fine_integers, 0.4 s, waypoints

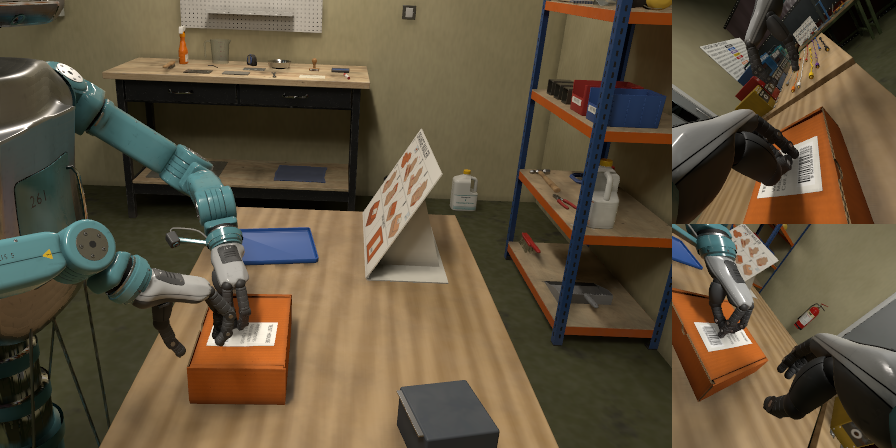R 445 -245 161, 18 9 -98, 88 42 20, 40, tips 15 19 124, 21 74 126, 4 74 125. L 465 -82 89, 11 -22 -97, -43 87 -24, 0, tips 14 -46 118, 26 -51 126, 3 -48 124. Base. Camera 637 -997 657, 0 93 -38, 100 2 4
44470,-24526,16083,16148,25545,2649,4021,1535,1909,12447,2118,7420,12574,440,7440,12538,46480,-8173,8880,-6958,29831,-3684,0,1406,-4643,11845,2578,-5129,12593,319,-4804,12440,0,0,0

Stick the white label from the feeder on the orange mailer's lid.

44412,-24616,16120,16147,25542,2653,4078,1479,1850,12485,2121,7413,12577,437,7433,12542,43880,-8216,9080,-6960,29839,-3679,0,1105,-4214,12026,2390,-4956,12505,274,-5030,12567,-40,0,0
